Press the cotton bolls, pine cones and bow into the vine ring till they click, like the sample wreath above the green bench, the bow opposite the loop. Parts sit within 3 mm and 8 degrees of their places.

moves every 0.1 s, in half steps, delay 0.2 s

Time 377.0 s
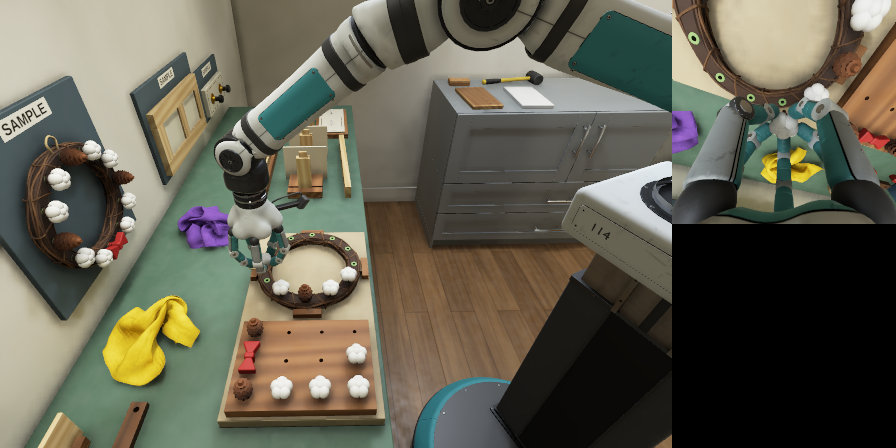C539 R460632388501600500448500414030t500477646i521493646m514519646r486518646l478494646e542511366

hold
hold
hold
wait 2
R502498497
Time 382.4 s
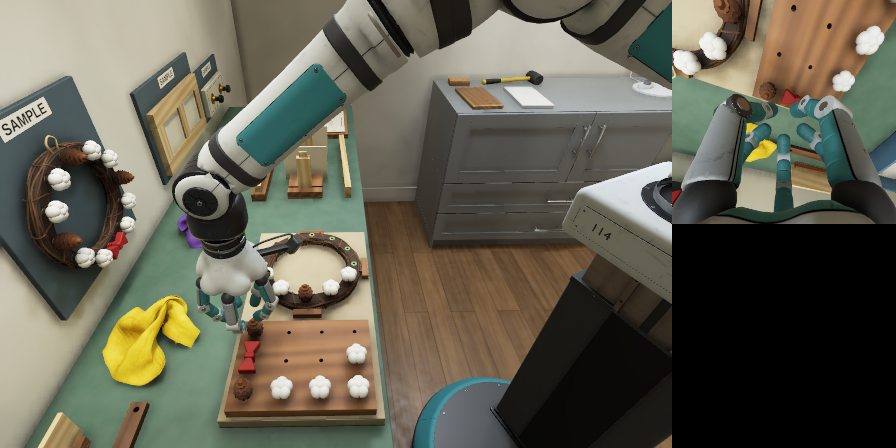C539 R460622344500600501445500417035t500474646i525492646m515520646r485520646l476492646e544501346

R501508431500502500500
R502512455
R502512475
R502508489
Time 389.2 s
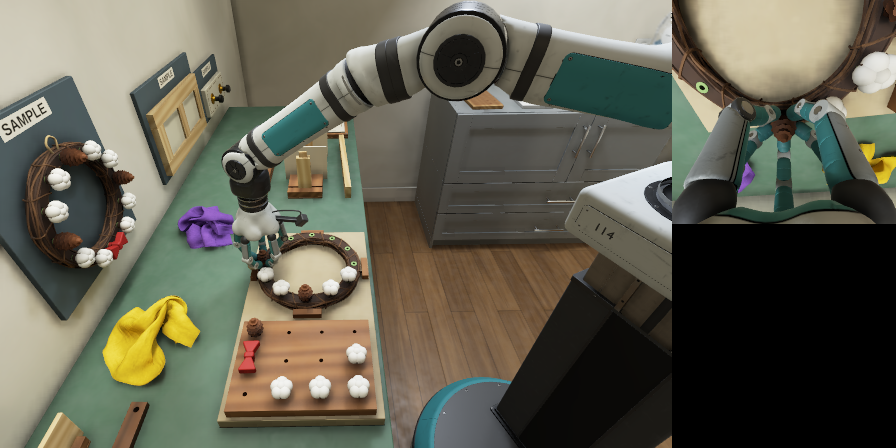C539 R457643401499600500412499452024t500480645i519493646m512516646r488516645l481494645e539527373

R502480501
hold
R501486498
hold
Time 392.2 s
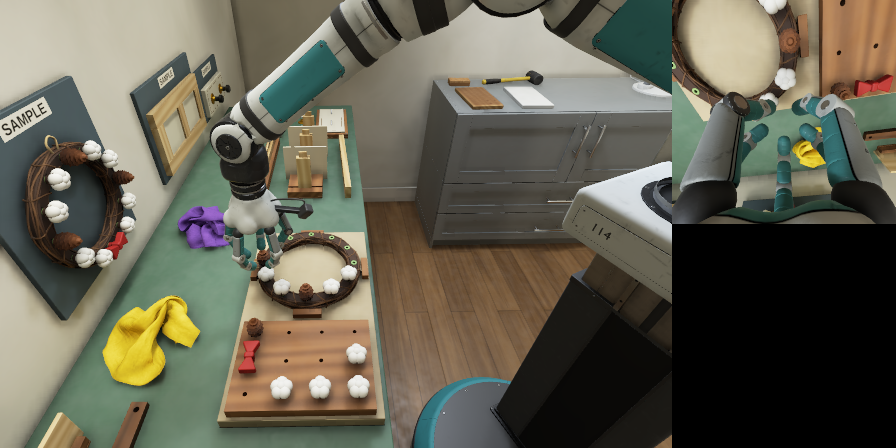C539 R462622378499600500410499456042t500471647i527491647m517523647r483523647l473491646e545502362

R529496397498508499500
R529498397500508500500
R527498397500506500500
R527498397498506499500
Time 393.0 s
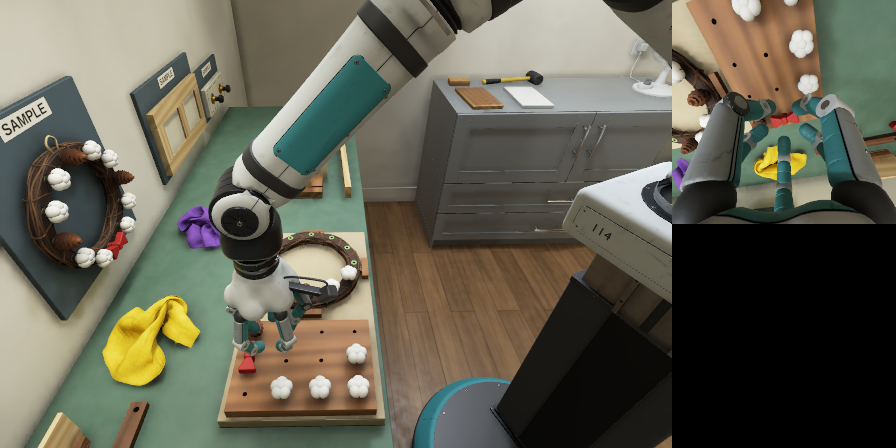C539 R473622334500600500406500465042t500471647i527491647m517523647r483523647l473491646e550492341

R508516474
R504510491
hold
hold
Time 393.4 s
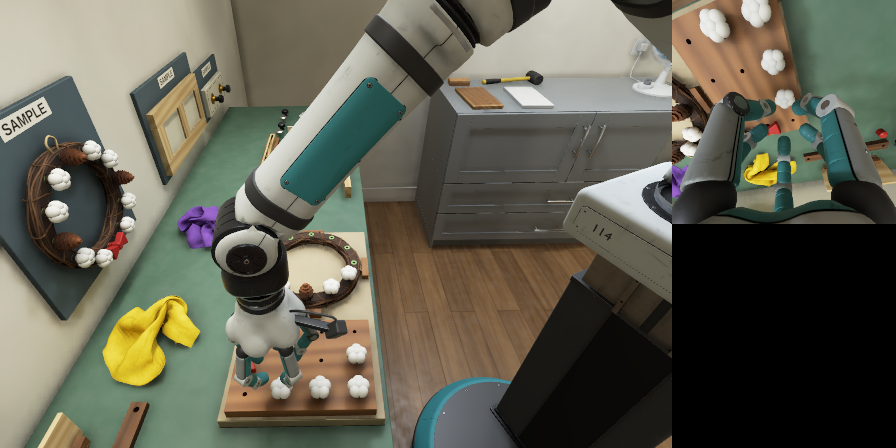C539 R476625325500600501406500466042t500471647i527491647m517523647r483523647l473491646e550492335

hold
hold
R501498503
hold
R501500503
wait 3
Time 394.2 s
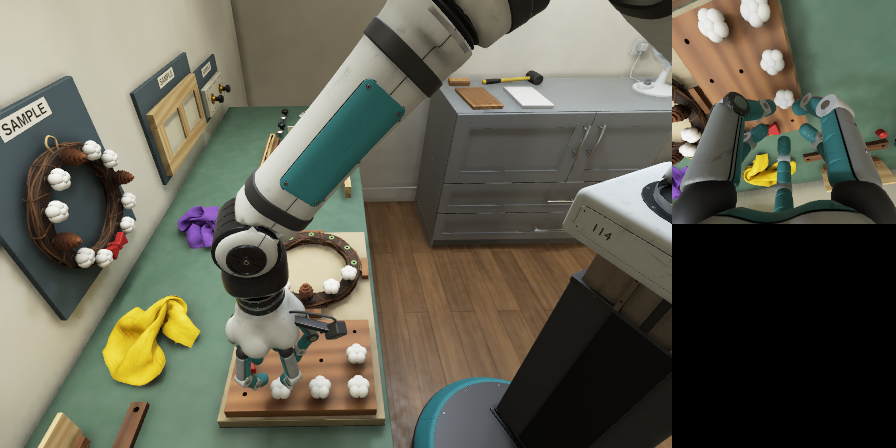C539 R475625325500600500406500466042t500471647i527491647m517523647r483523647l473491646e550493335

R502522501499502502500
R502550501
R504570501
R503572499
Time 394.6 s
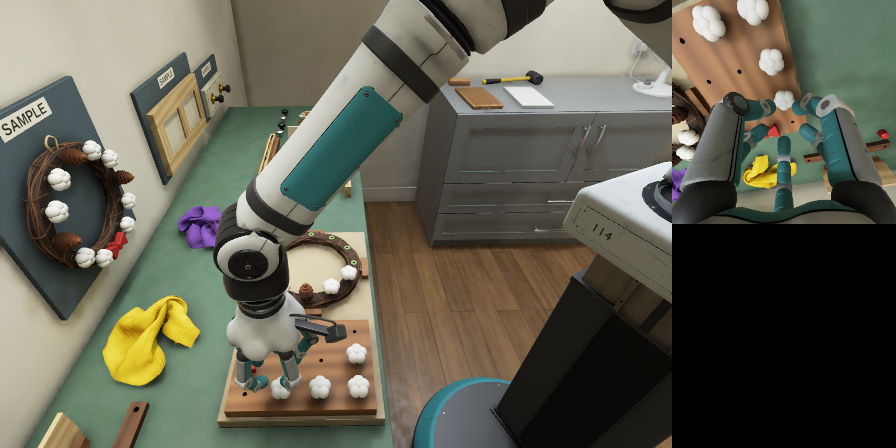C539 R475628325500600500406500467042t500471647i527491647m517523647r483523647l473491646e549494335

R503556499
R502534501t500502500i498500500m499499500r501498500l501500500
R502514501t500505500i495501500m497496500r503496500l504501500
R503506502t500505500
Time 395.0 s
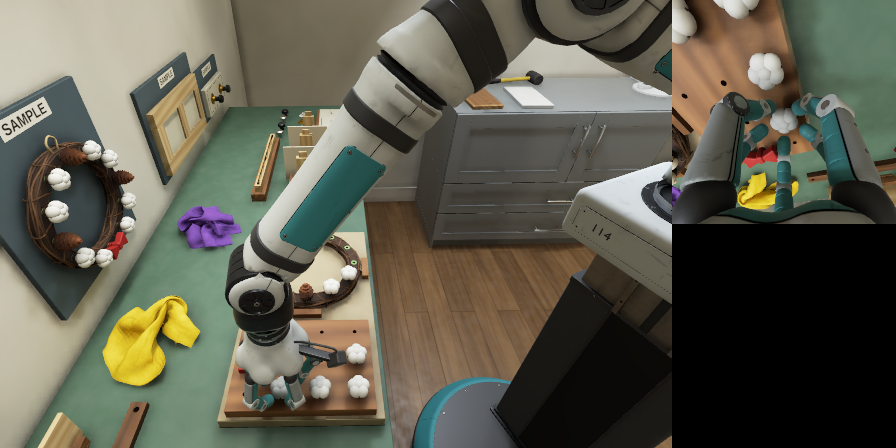C539 R475642325500600500406500467042t500471647i527491647m517523647r483523647l473491646e544502334

Rt500505500i495502500m497496500r503496500l504502500
Rt500505500i495502500m497496500r503496500l504502500
Rt500501500i498501500m499499500r501499500l500501500
Rt500507497i489503495m493491495r506491495l509503496
R502496501t500514492i480506488m488483488r512483488l519506489
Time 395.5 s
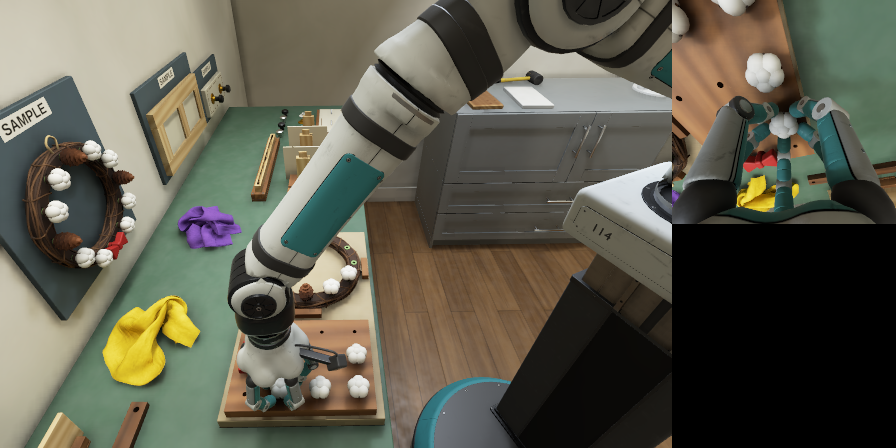C539 R476643325500600500406499467033t500476647i523492648m515520648r486520648l476492647e543504334

R502480501t500519489i474509483m484478484r516478484l525508485
R501456503t500518490m485479485
R499432512i476509485r515480485l523507486
R496418527
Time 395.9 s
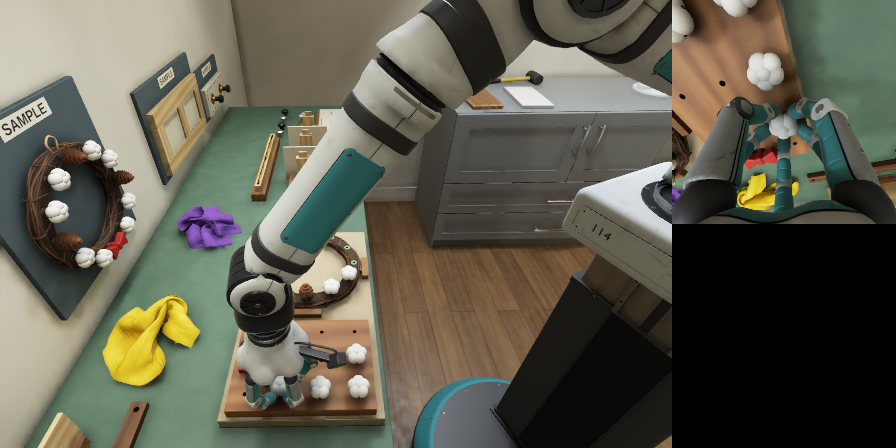C539 R476641325500600500406500467030t500478646i521493646m513519646r487519646l478493646e543503334

R493430556500502500500
R487452583500506500500
R484476601498510499500
R483490607500514500500
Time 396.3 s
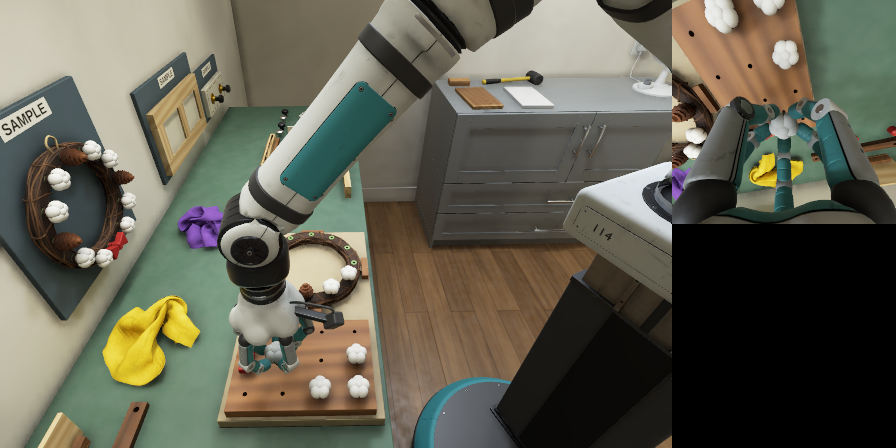C539 R474626333499600500405499468030t500478646i521493646m513519646r487519646l478493646e548494338

R484498608501514498500
R486498606501514498500
R486498606500514500500
R484498605502514501500
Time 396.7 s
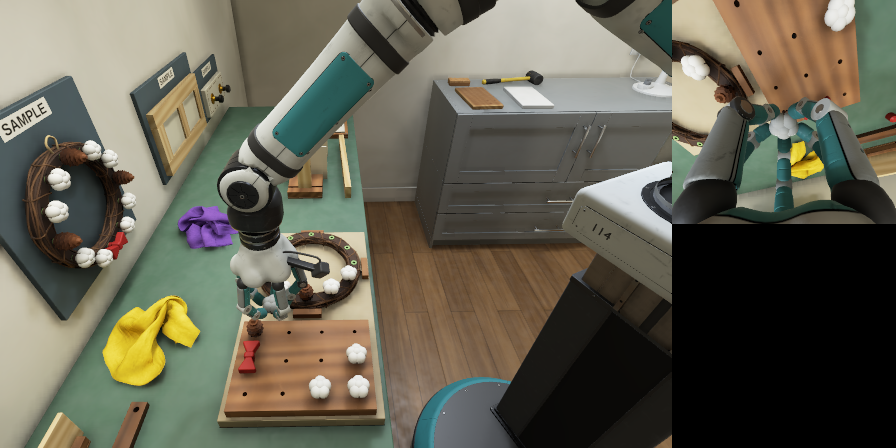C539 R470624356500600499403500477030t500478646i521493646m513519646r487519646l478493646e548494349

R486500606502514501500
R483498607502514501500
R486498606500514500500
R484498605500512500500
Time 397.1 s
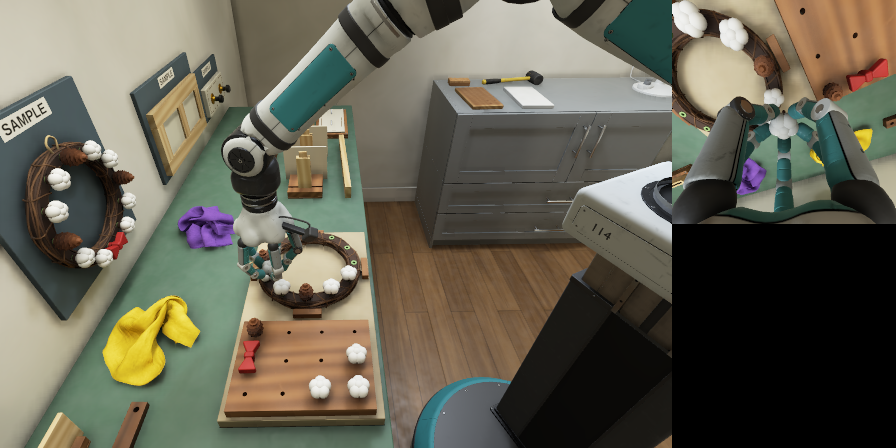C539 R467624378500600499401500488030t500478646i521493646m513519646r487519646l478493646e546499360

R484498605502512501500
R486502602502514501500
R488518591502512501500
R490534575502508501500
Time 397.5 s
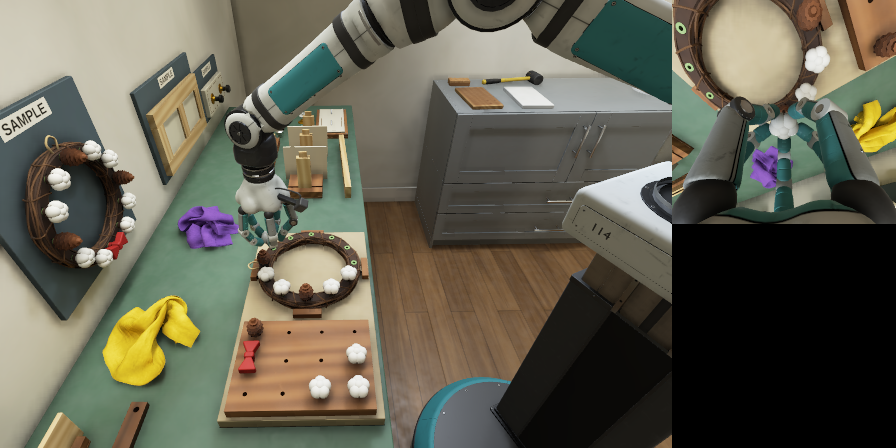C539 R463624401500600499400500497030t500478646i521493646m513519646r487519646l478493646e545507371

R494542544502504501500
R499538519
R502524504
R503510499i477509485m487479485r514479485
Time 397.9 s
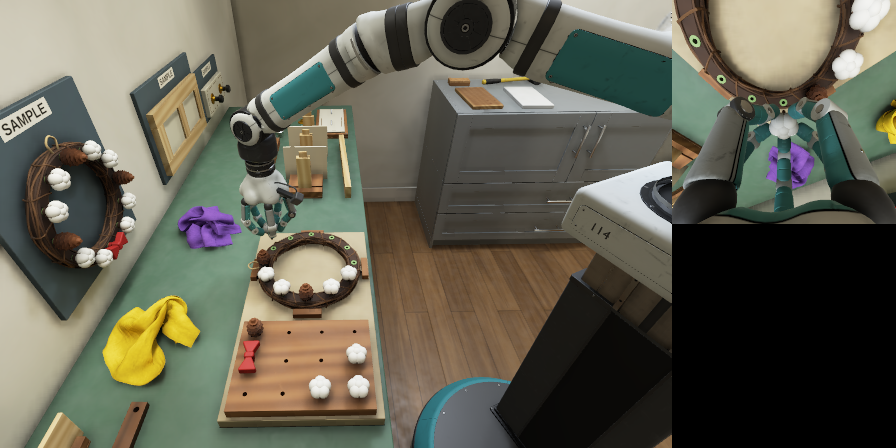C539 R461632415500600500400500502030t500478646i521493646m513519646r487519646l478493646e543519379

hold
hold
hold
hold
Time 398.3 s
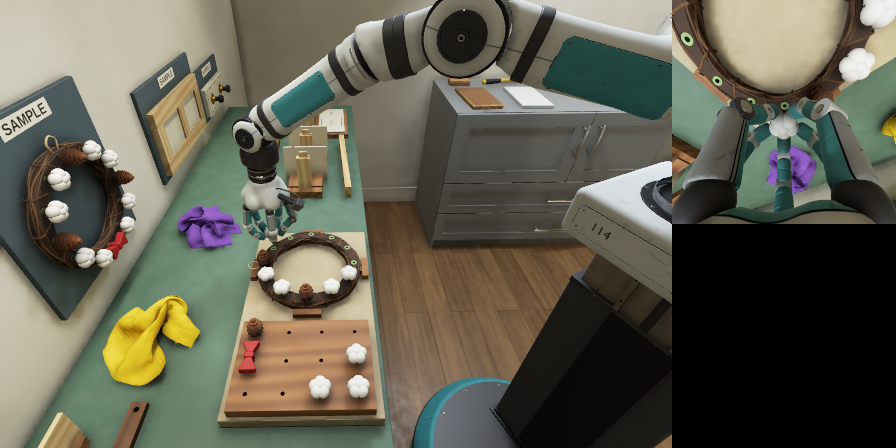C539 R461635415500600500400500502029t500478646i521493646m513518646r487518646l478493646e543522379

hold
R502496497
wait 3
R504504498
R502514497
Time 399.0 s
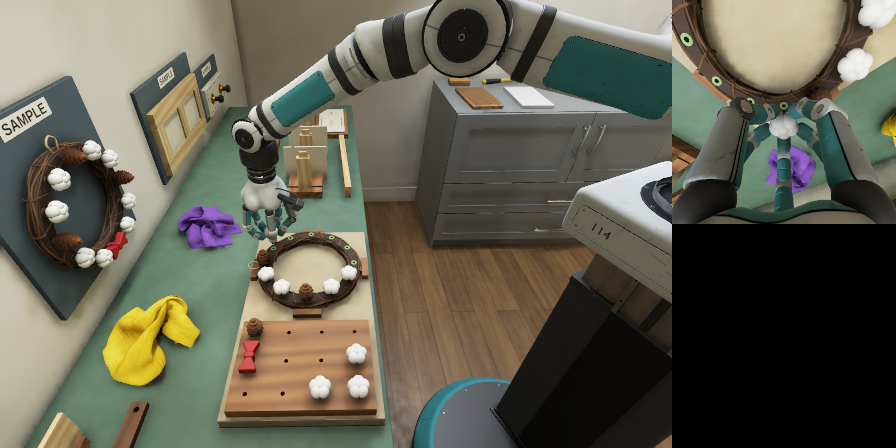C539 R460635415500600500400500502029t500478646i521493646m513518646r487518646l478493646e543522379

R501526498
R500532500
R503540499i477510485m487479486r514479486l523506487
R503540499
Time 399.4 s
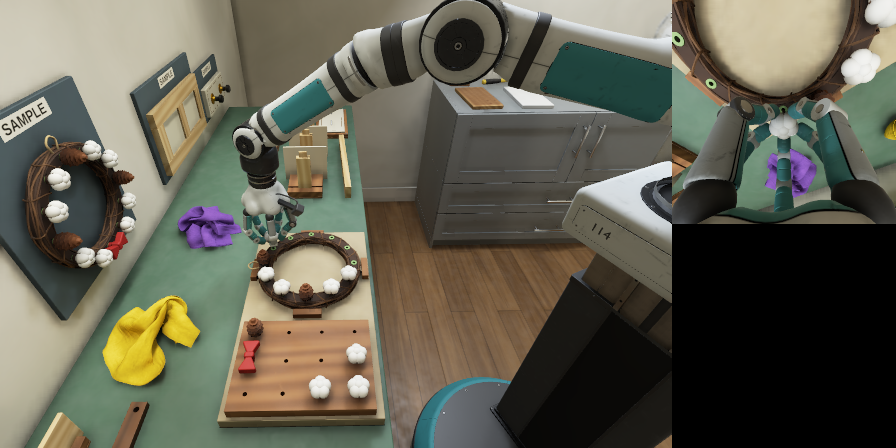C539 R460639415500600500400500502029t500478646i521493646m513518646r487518646l478493646e542524379

R504528498
Ri476508486m485480486r515480486l523508487
R501504498
R503484499
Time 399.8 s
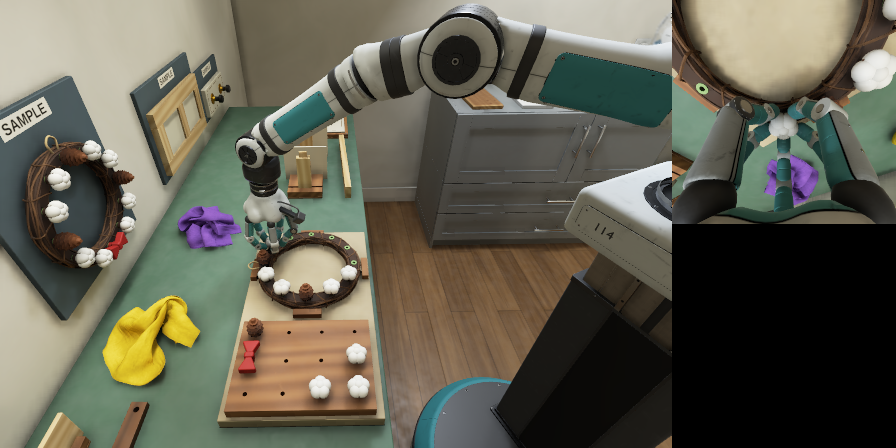C539 R460643415499600500400499502029t500477646i521493646m513518646r487518646l478492645e541529380

R503480499
hold
R501486498
hold
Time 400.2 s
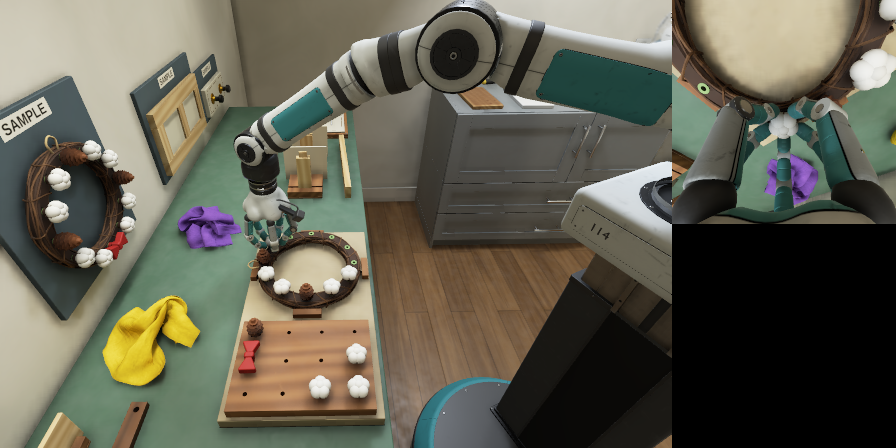C539 R460641415500600500400500502029t500477646i521492646m513518646r487518646l478492646e542527379

hold
Ri476509485r514480486
R502494501
R502502501
R502508501t500513493i481507489m489485490r511485490l518506490
R501508498t500505498i493502497m496495497r504495497l506502497
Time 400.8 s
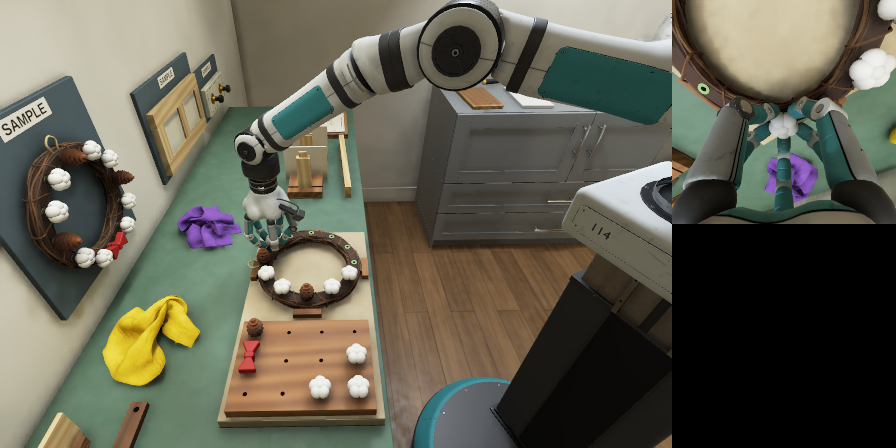C539 R461641414500600500400500503029t500477646i521492646m513518646r487518646l478492646e542526379

Rt500499500i500499500m501500500r499500500l499500500
R503498499i501500500
Rt500499500i501500500m501500500r500500499
Rm500501500r500500499l500500499
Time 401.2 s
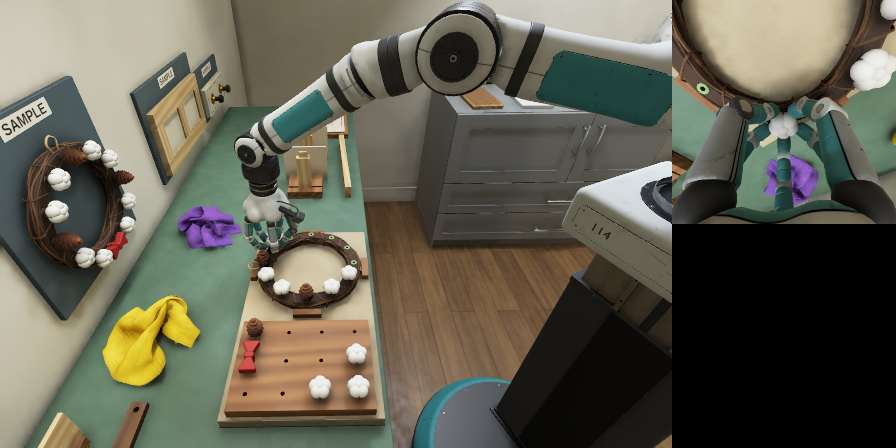C539 R460642415500600500400500503033t500476647i522491647m514519646r486519646l476492646e541528379

Rt500497500i502499500m501502500r499502500l498499500
Rt500495499i505499499m503504499r497504500l495498500
Ri506499499r497504500
Rt500498500i504500500m502503500l497500500
R502494497l500500501
R502476497
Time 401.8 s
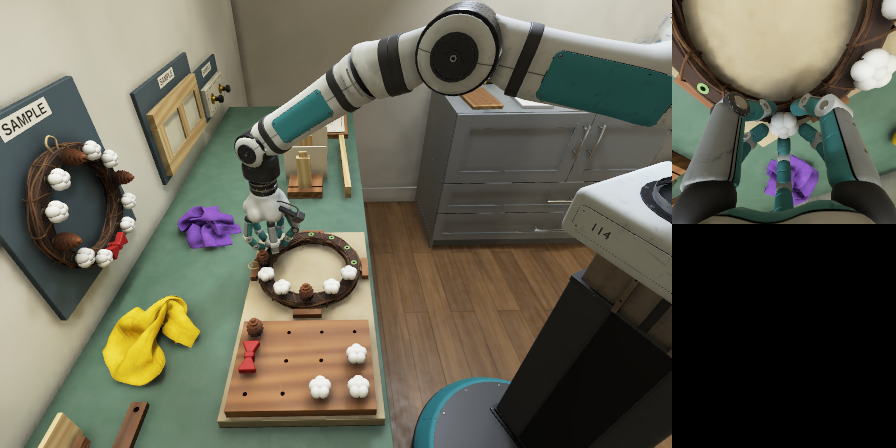C539 R460643415500600500400500502041t500471646i527491646m517522646r483523646l472490646e541528380

R504456498i499500500
R507430490
R511414476500502500500
R519420448500506500500m499500500r501499500
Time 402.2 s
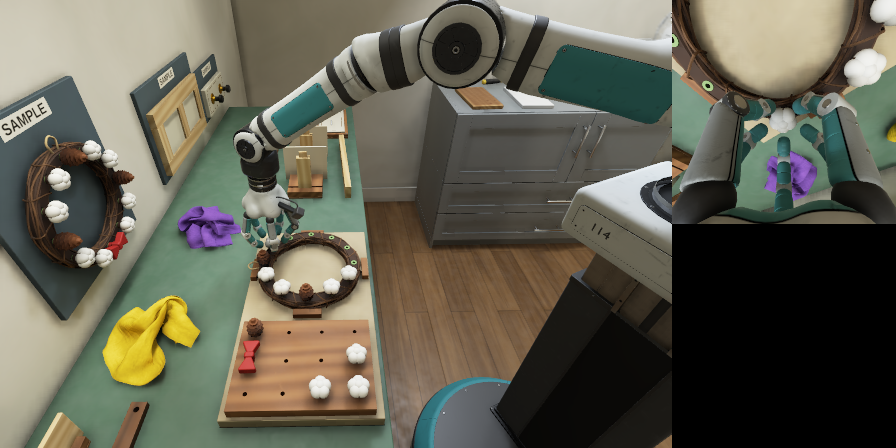C539 R460638414499600500400499502044t500470647i529491647m518524646r482524646l472490647e542524379

R530442421498508499500
R535468403498512499500
R537486397500516500500
R539496393500518500500
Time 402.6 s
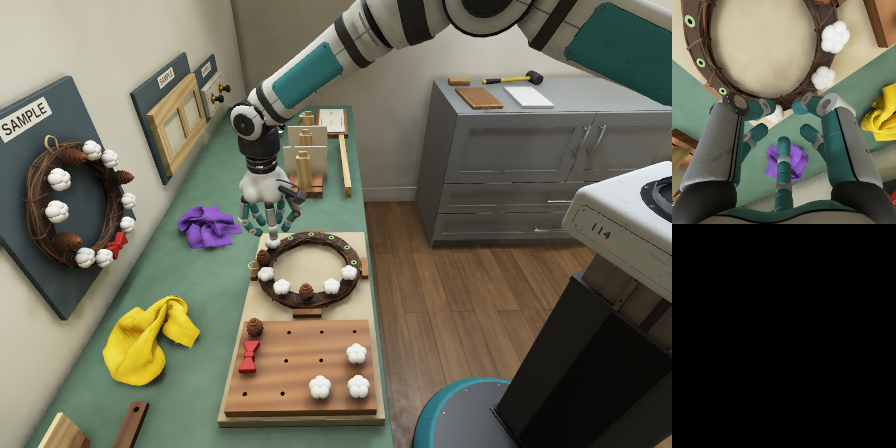C539 R464623404499600500400499506043t500470647i528491647m517524646r483524646l472490647e546507373

R541496394500518500500
R541496394498518499500
R538498395498518499500
R538498395498518499500
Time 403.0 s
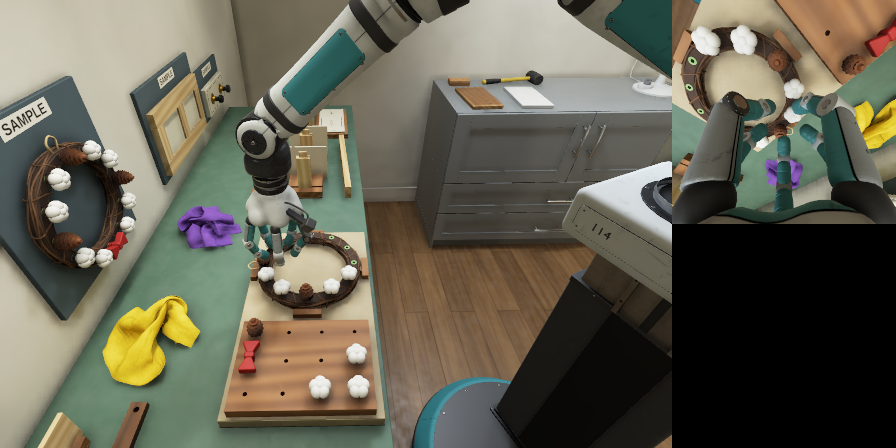C539 R472622382499600500402499519042t500470647i528491647m517524646r483523646l472490647e550495363

R539498396500516500500
R539498396500516500500
R538498395498518499500
R538498395498518499500
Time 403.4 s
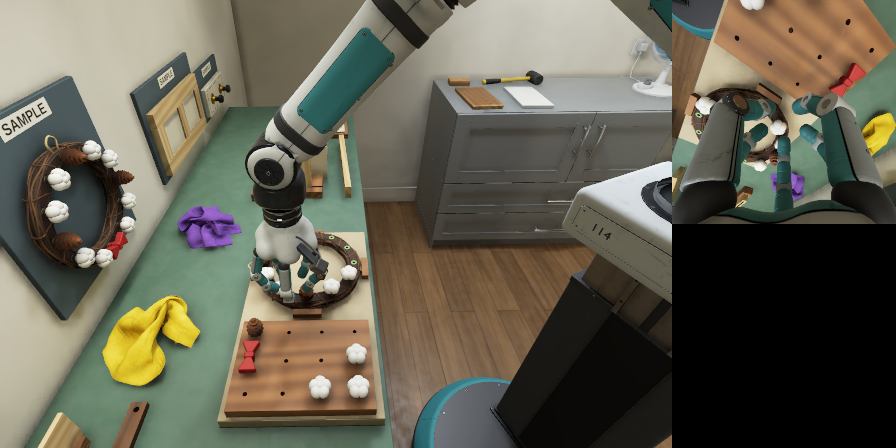C539 R479621360499600500405499531042t500470647i528491647m517524646r483523646l472490647e553488352

R538500398500516500500
R536504408500514500500
R527506424497512501500
R519512450
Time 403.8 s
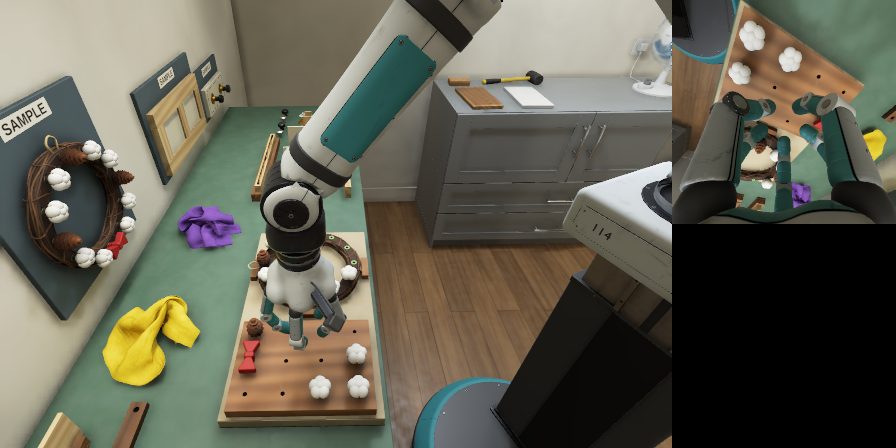C539 R487622337500600501410499543042t500470647i528491647m517524646r483523646l472490647e556484341

R512514472
R505510489
R502502497500500500500
hold
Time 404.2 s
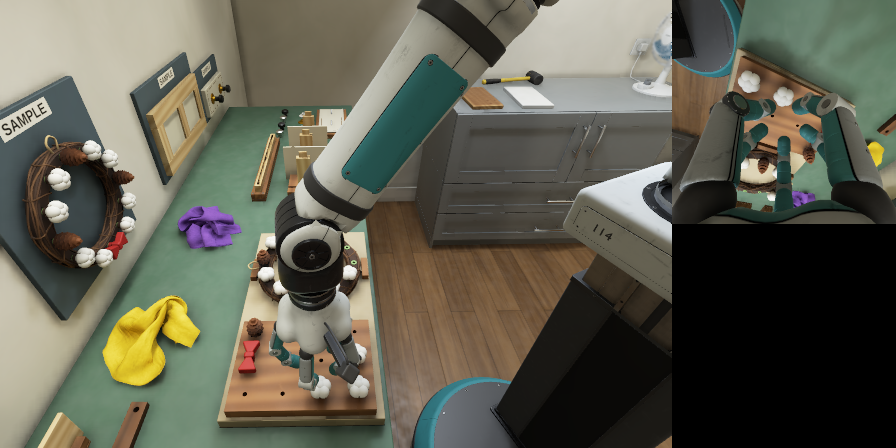C539 R491624325500600500412500548042t500470647i528491647m517524646r483523646l472490647e557484335

hold
hold
hold
R501500506
hold
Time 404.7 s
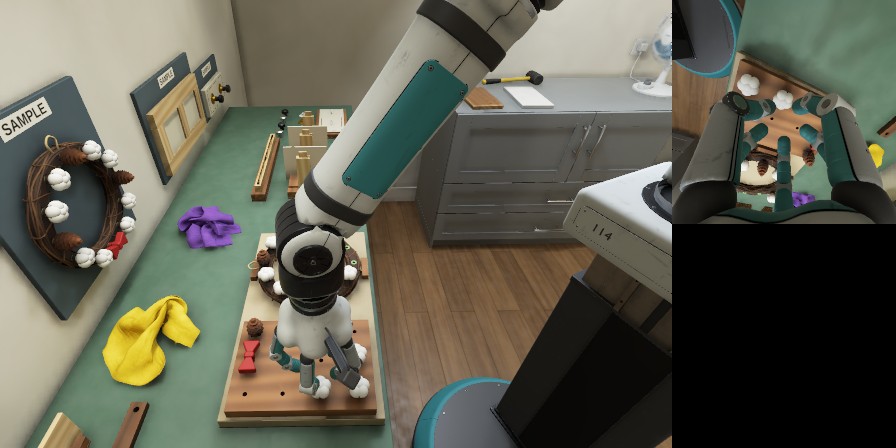C539 R492625325500600500412500548042t500470647i528491647m517524646r483523646l472490647e557484335

hold
hold
R502524501
R502552501
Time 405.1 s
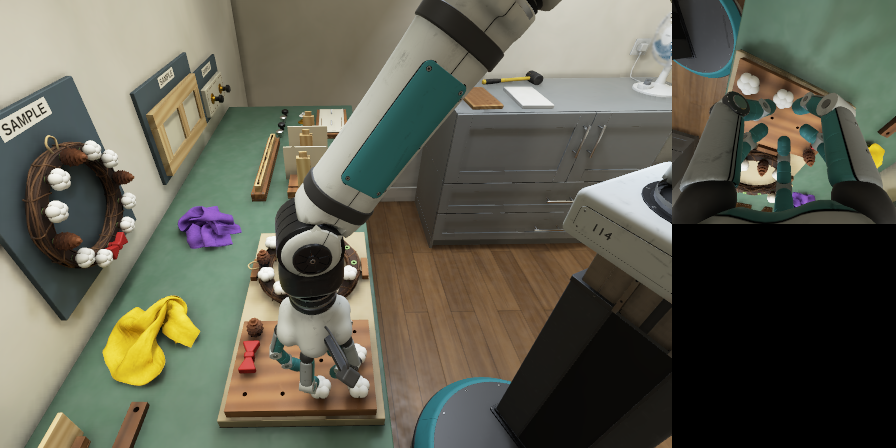C539 R492625325500600500412500548042t500470647i528491647m517524646r483523646l472490647e557484335

R502570501
R502572501
R502556501
R502536501t500502500i499501500m500499500l502501499
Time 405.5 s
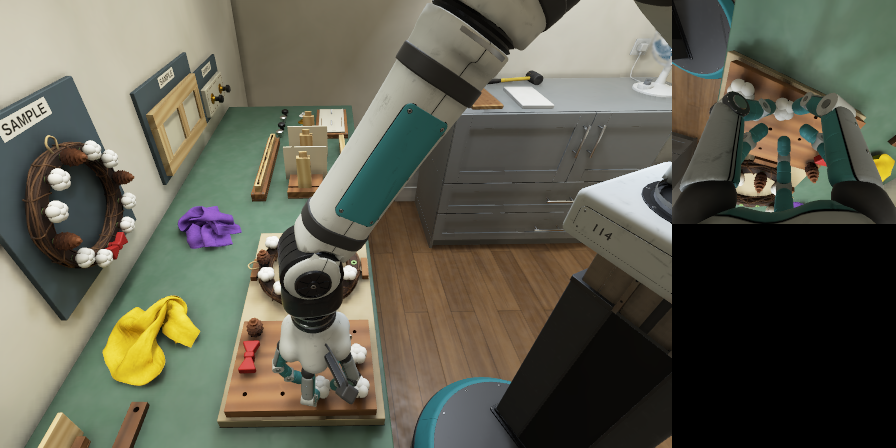C539 R491636325500600500412500548042t500470647i528491647m517524646r483523646l472490647e552490334

R502516501t500505500i495502500m498496500r502497500l505502499
Rr502497501l505502500
Rt500505500i495501500l504502500
Rt500505500i495502500m497497500r503496500l504502500
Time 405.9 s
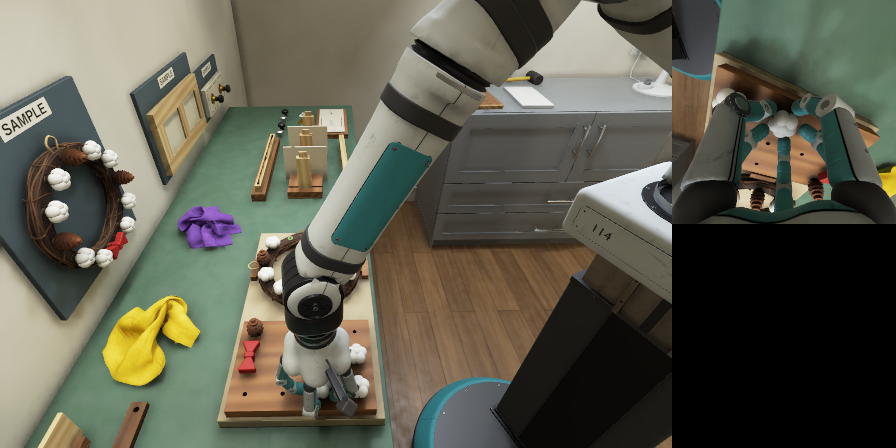C539 R491643325500600500412500548038t500473647i526492647m516522646r484522646l475491646e548496334

R502500501t500501500i495502500m497497500r503495500l502501500
Rt500502499i498501499m499499500r502498499l502500499
R502496501t500508496i489503494m494492495r507491494l511503494
R502480501t500515492i481506488m489484489r513483488l520507488
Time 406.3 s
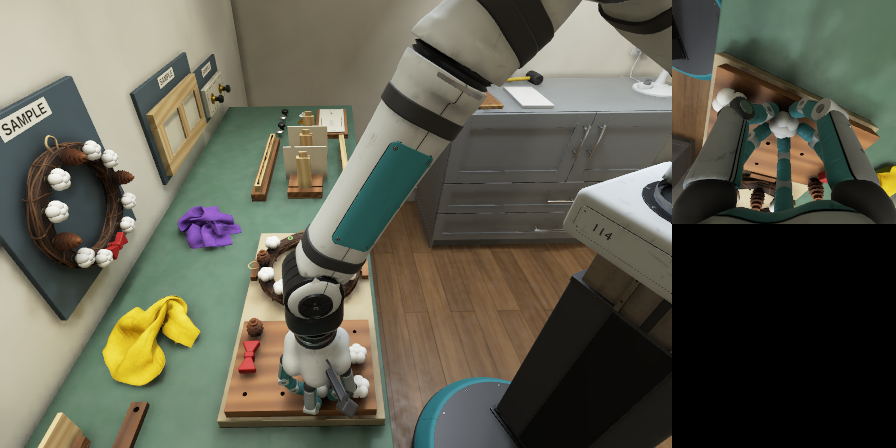C539 R491643325500600500412500548033t500476647i523493648m514520647r485520648l477493647e548496334

R502458504t500519490i475508484m486480485r516479484l525508485
R501432513i476507485r515480485l524508486
R496418527m486481487r515480486
R489430555
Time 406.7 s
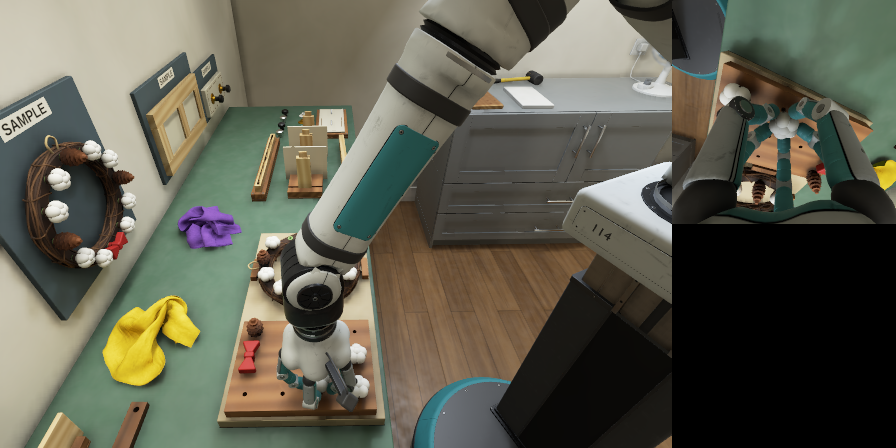C539 R492638325500600500412500548030t500477646i521493646m514519645r486519646l479493646e550493334

R482452582
R478476599500502500500
R479492605
R479500605501502498500
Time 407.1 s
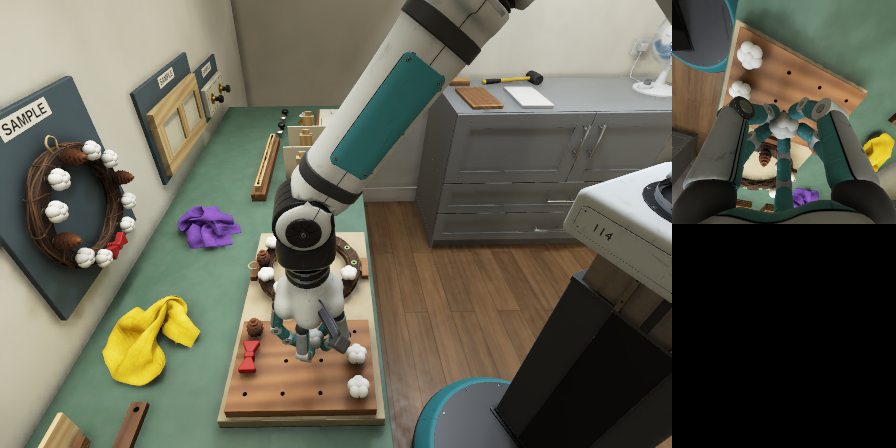C539 R488625338499600500412499548030t500477646i521493646m514519645r486519646l479493646e555485340

R479498605
R479498605500502500500
R479498605
R479498605502502501500
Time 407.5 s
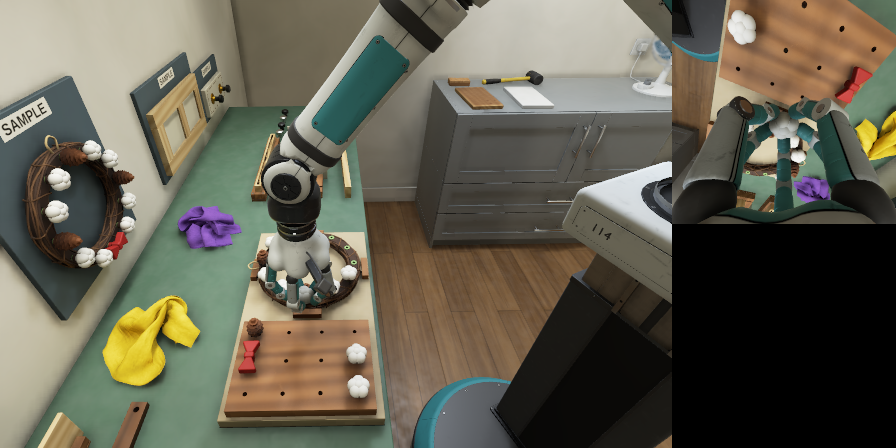C539 R484624361500600500413500549030t500477646i521493646m514519645r486519646l479493646e553487351

R479498605
R478498603502502501500
R478498603500502500500
R478498603
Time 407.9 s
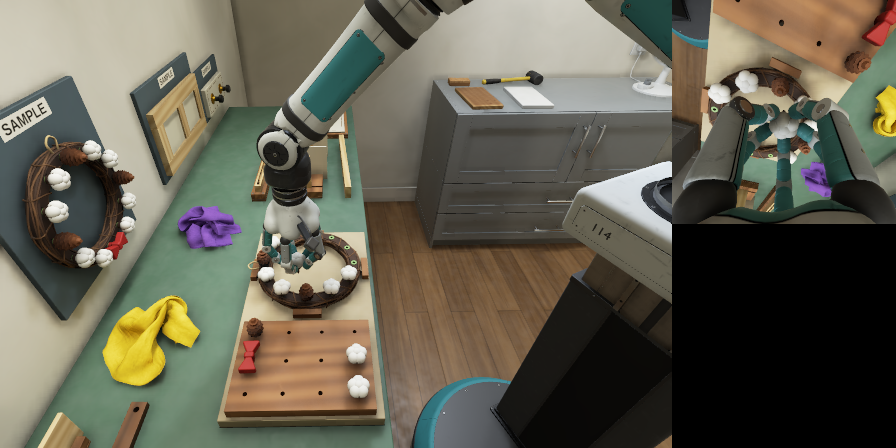C539 R479624383500600500414500550030t500477646i521493646m514519645r486519646l479493646e552492362

R481498603502502501500
R481500603
R480504600502502501500
R482518590
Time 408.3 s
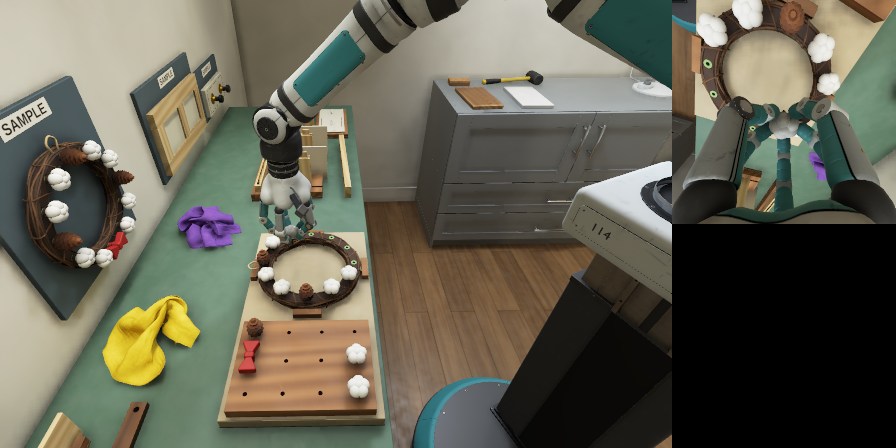C539 R474625405500600500414500552030t500477646i521493646m514518645r486519646l479493646e550500373

R486534573
R492540543
R498536518
R501522503
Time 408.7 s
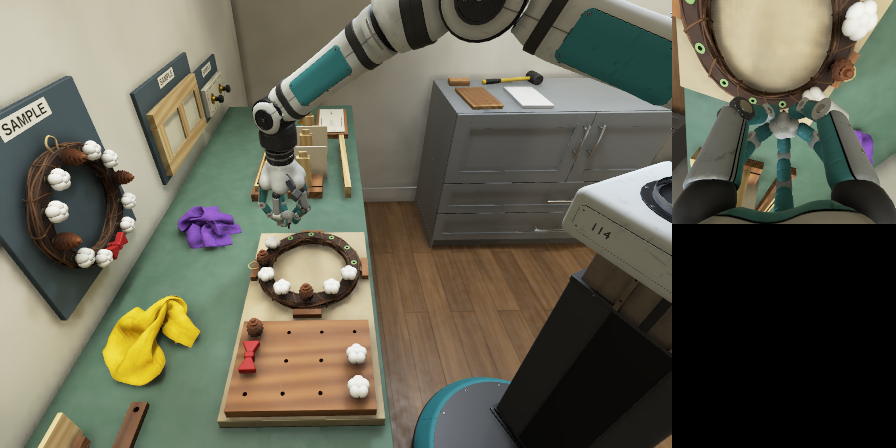C539 R470630423500600500415500552030t500477646i521493646m514519645r486519646l479493646e548512383

R503512499
Ri476506486l523507487
hold
hold
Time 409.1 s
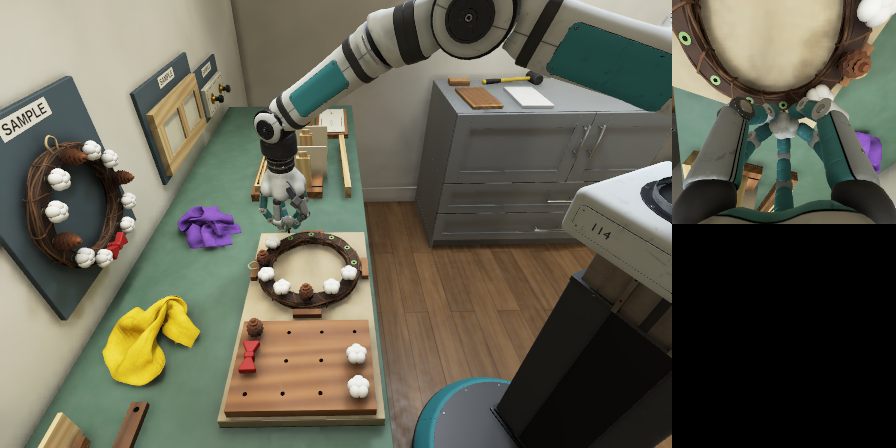C539 R470635425500600500415500552030t500477646i521493646m514518645r486519646l479493646e546518384

hold
hold
R503496495
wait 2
R504498498
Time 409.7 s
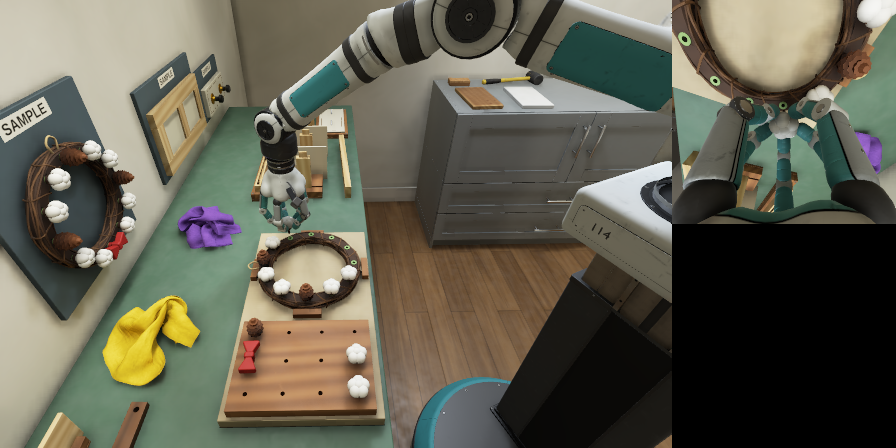C539 R470635424500600500415500552030t500477646i521493646m514518645r486519646l479493646e546518384

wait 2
R504504501
R504514501
R504524501
R503532499
